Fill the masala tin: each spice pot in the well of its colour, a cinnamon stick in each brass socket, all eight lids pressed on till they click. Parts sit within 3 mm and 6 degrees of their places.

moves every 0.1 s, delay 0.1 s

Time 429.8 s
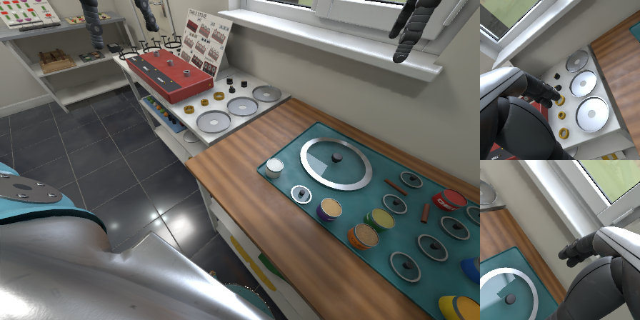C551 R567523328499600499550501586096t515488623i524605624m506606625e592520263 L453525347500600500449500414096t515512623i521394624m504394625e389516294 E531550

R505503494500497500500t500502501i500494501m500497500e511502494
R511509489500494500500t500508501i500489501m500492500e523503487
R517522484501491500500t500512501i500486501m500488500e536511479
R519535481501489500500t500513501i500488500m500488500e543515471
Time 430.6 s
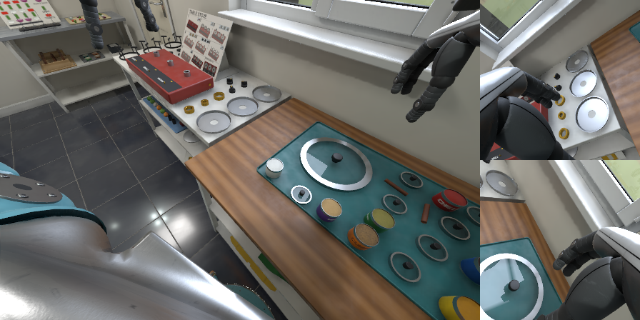C551 R578544317500600501530499595066t515504625i524583626m506586625e613528248 L453525347500600500449500414096t515512623i521394624m504394625e389516294 E531550

R519545476500489500500t500510500i500488500m500488500
R518543474501489500500t500511500i500488500m500488500
R518542471501490500500t500511500i500494500m501489500e518533457
R518541470500490500500t500511500i500496500m501495500
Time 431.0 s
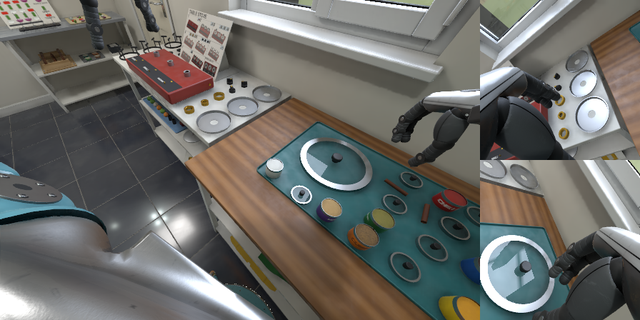C551 R586562307501600503515497599041t515514625i524568626m506571625e624542232 L453525347500600500449500414096t515512623i521394624m504394625e389516294 E531550

R517540468500490500500t500511500m500496500
R517538466500491501500t500502499i500497499m500498499
R516537464500491501500t501512497i499492498m499492497
R516536463500491500500t500503500i500499500m500499500
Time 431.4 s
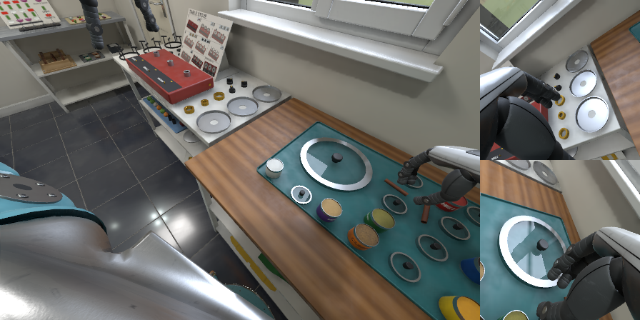C551 R593579293500600503501497600028t515523624i524565625m506566625e630552211 L453525347500600500449500414096t515512623i521394624m504394625e389516294 E531550

R516535462500491500500t500508499i499498500m500498500
R516535462500492500500t501514496i499495498m500495498
R515535464500493500500t499498500i500502500m500502500
R513534467500493500500t499496502i501504501m500503501
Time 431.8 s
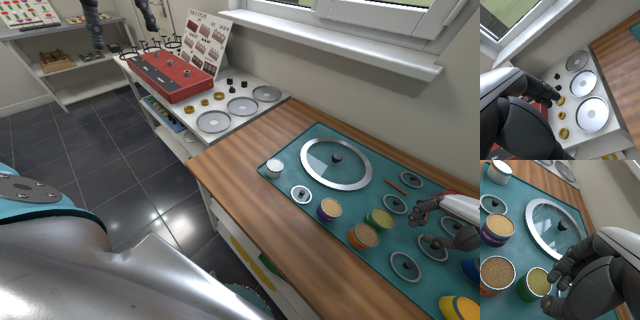C551 R599593277500600504489496599010t516535622i523560624m506561623e630552187 L453525347500600500449500414096t515512623i521394624m504394625e389516294 E531550

R510529475500494501500
R507522483500496501500
R504513491
hold
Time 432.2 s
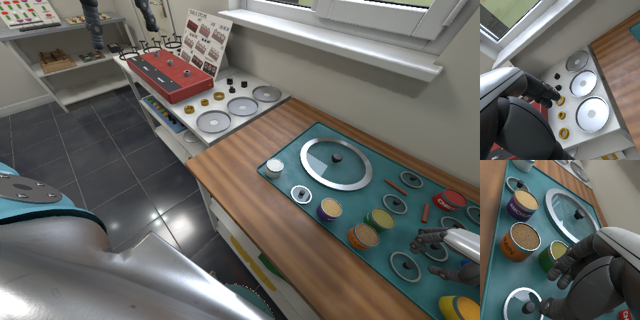C551 R603604268499600505482495598023t515528625i524565625m506565625e627547174 L453525347500600500449500414096t515512623i521394624m504394625e389516294 E531550

hold
hold
E492500
E468500
E435500
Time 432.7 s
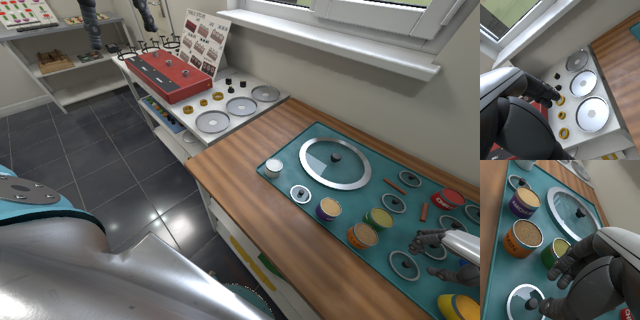C551 R603605269499600504480495598023t515528625i524565625m506565625e628547175 L451525346500600500451500413096t515512623i521394624m504394625e388516292 E530550

E404500
E385500
E382500
E397500
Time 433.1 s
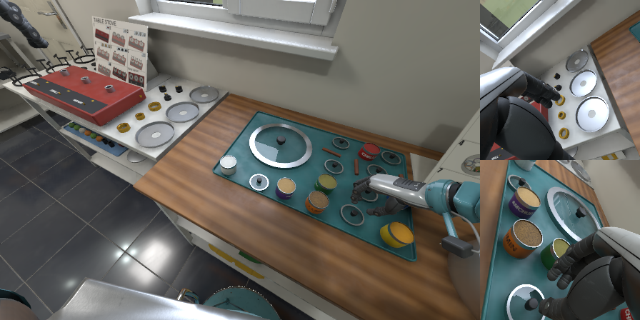C551 R580605304497600503443495582023t515528625i524565625m506565625e640547228 L410525316500600500489500401096t515512623i521394624m504394625e373516241 E507550

E429500
hold
hold
hold
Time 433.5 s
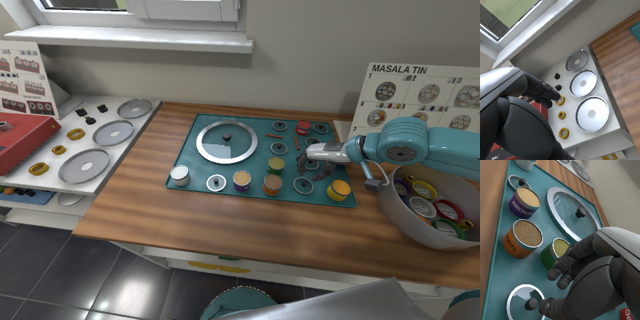C551 R555605323496600502421495561023t515528625i524565625m506565625e635547268 L389525283500600500519500402096t515512623i521394624m504394625e377516201 E489550

hold
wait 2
R500502500
R500510501
R501519502
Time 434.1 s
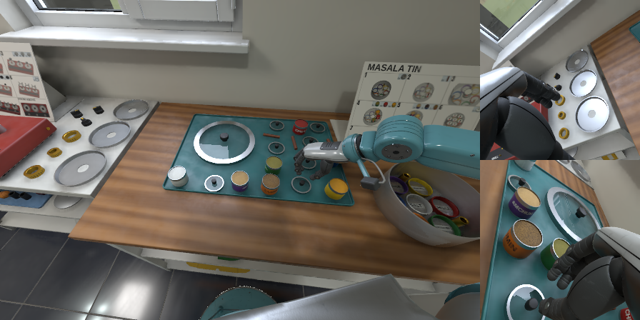C551 R554605324496600502421495561023t515528625i524565625m506565625e635547269 L389525282500600500520500402096t515512623i521394624m504394625e377516200 E489550

R501524501
R501524501
R500519500
R500514500
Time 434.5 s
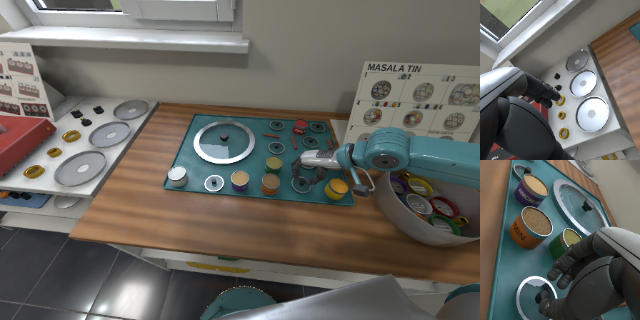C551 R554613324496600502421496561023t515528625i524565625m506565625e634550270 L389525282500600500520500402096t515512623i521394624m504394625e377516200 E489550

R500511500
R500509500
R501507500500500499500
R501507500
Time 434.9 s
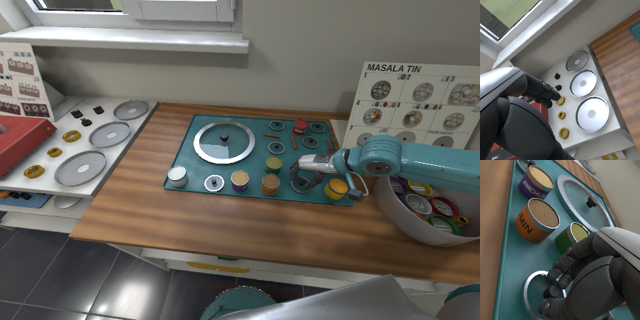C550 R554617325496600503421495561023t514528625i524565625m506565625e633552271 L389525282500600500520500402096t515512623i521394624m504394625e377516200 E489550

Rt501500500
hold
hold
R501502500t501500500
R501498499t501503500i500497500m500498500
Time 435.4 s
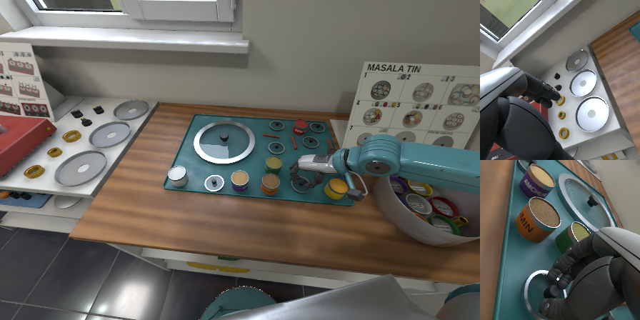C550 R554617325497600502421496561023t515528624i524565625m506565625e633552271 L389525282500600500520500402096t515512623i521394624m504394625e377516200 E489550

Rt501505500i500495500m500496500
Ri500494500m500496500
R500500500t500504500i500494500m500495500
Rt499504500i500494500m500495500
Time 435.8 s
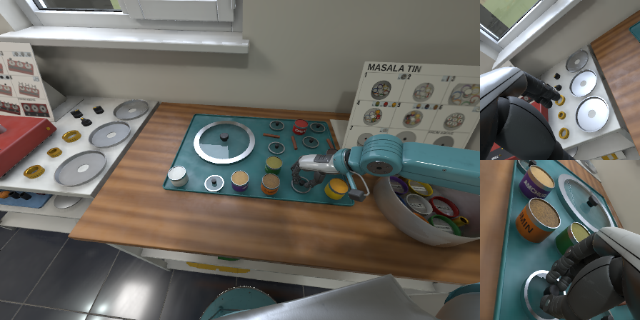C550 R554617324497600502421496561014t516532624i524561626m506562625e634551271 L389525282500600500520500402096t515512623i521394624m504394625e377516200 E489550

R500501500t499504500i500494500m500495500
Rt500499500i500494500m500495500
Rt500502499i499498499m500499499
Rt501508497i499497498m500498498
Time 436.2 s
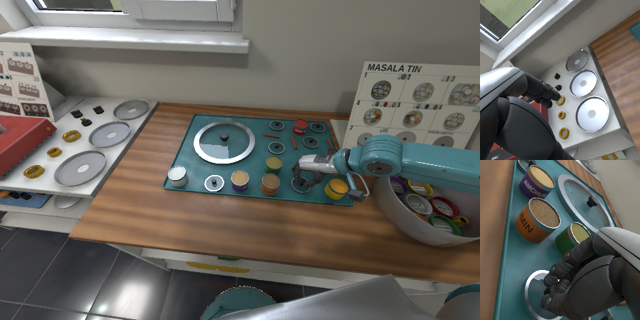C551 R554617324497600503421496561009t515533625i525555626m506557626e634551271 L389525282500600500520500402096t515512623i521394624m504394625e377516200 E489550

Rt501515496i498496498m500497498
Rt502514496i499495498m500496498
R500498500i498494498m500495498
R500487500500499500500t501511496i498493497m499494497
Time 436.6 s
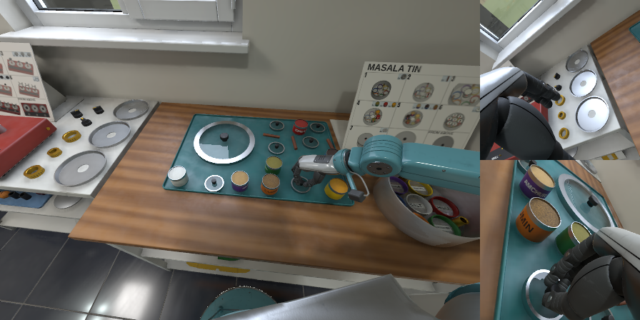C551 R554617324497600502421496561006t515536624i524556626m507558625e634551271 L389525282500600500520500402096t515512623i521394624m504394625e377516200 E489550

R499475501
R493470501500497500500
R485470501500495500500
R473474500500493500500
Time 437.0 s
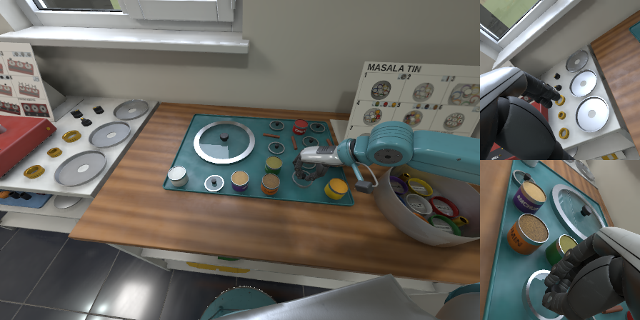C550 R553607324497600503419496558006t515536624i523556625m506558624e634549271 L389525282500600500520500402096t515512623i521394624m504394625e377516200 E489550

R463477500500492500500e485511528
R457479498500491500500e478514534
R457480495500490500500
R465489494500490500500
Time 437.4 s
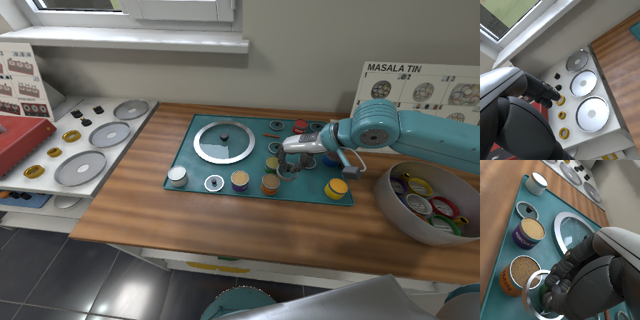C551 R537598324497600502412496548006t515536624i523556625m506558624e628553281 L389525282500600500520500402096t515512623i521394624m504394625e377516200 E489550

R475497496500492500500
R487502498
R496501500500499501500
hold
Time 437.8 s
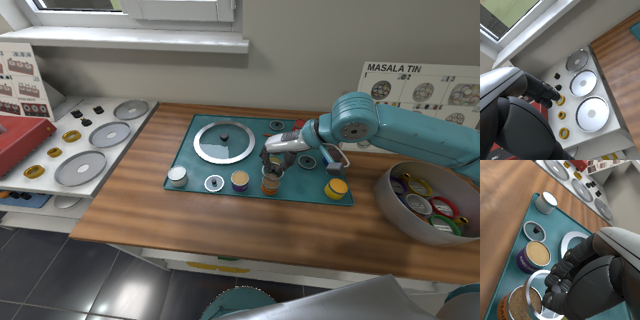C551 R529596322497600502408496540006t515536624i523556625m506558624e620558289 L389525282500600500520500402096t515512623i521394624m504394625e377516200 E489550

hold
hold
R500510499499500500500
R500520498
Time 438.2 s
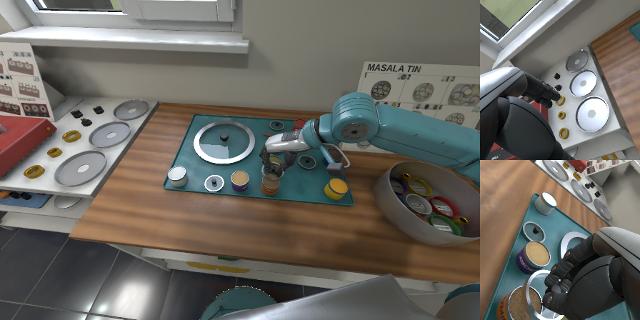C551 R529597322496600502408495540006t515536624i523556625m506558624e621558289 L389525282500600500520500402096t515512623i521394624m504394625e377516200 E489550

R500523498
R500520499
R501516500
R501514500
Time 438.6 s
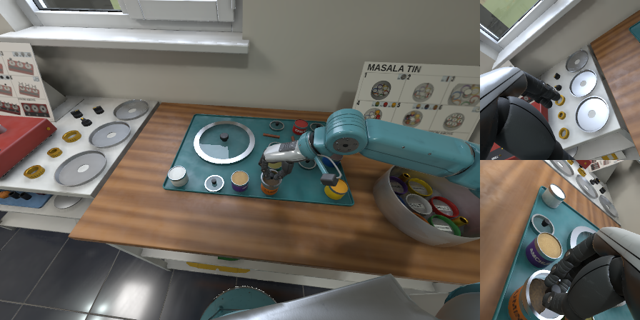C551 R529605322496600501408496540006t515536624i523556625m506558624e621561288 L389525282500600500520500402096t515512623i521394624m504394625e377516200 E489550

R500513500
R499512500
R500511500499500499500
R500509500
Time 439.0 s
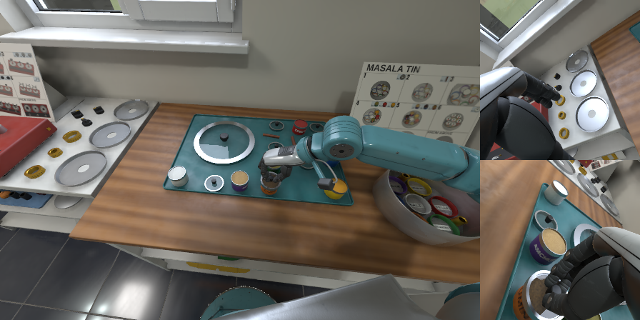C550 R529608322495600502408495540006t515535624i523555625m506557624e620562288 L389525282500600500520500402096t515512623i521394624m504394625e377516201 E489550

R500500500
R501488500
R500473500
R500462500
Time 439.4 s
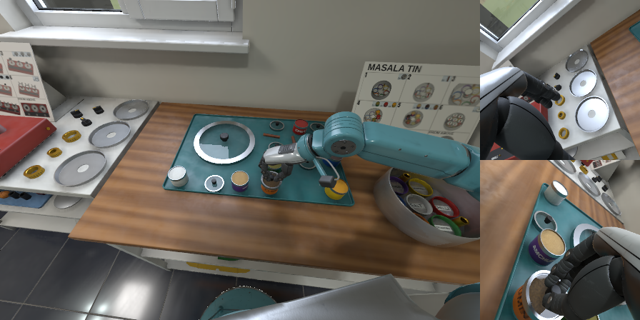C551 R529605321497600500408497540006t515535624i523555625m506557624e620562287 L389525282500600500520500402096t515512623i521394624m504394625e377516200 E489550

R500464500
R500472500
R500484500
hold
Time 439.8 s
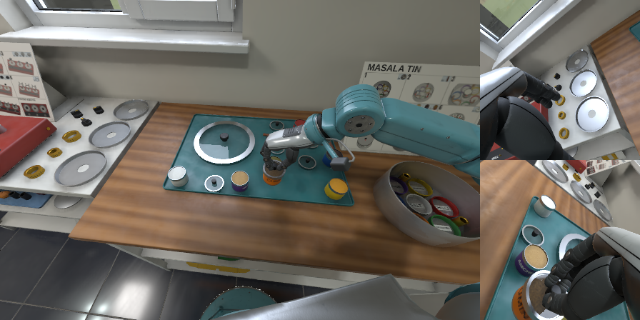C551 R529592322496600501408496540006t515535624i523555625m506557624e620557290 L389525282500600500520500402096t515512623i521394624m504394625e377516200 E489550

hold
hold
hold
R501486500500501500500
R503471499500502500500
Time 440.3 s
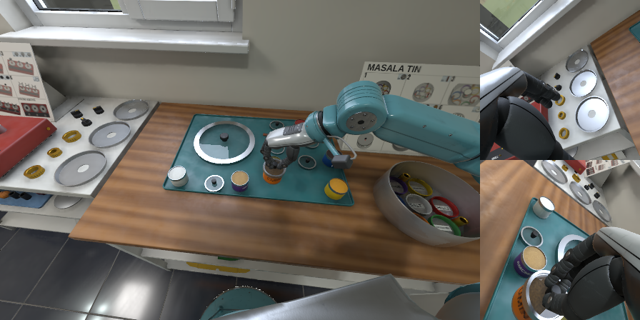C551 R529591322497600500408497540006t515535624i523555625m506557624e620557290 L389525282500600500520500402096t515512623i521394624m504394625e377516200 E489550

R507458497500503500500e506479501
R513452494500504500500
R521451490500505500500
R528455486500505500500
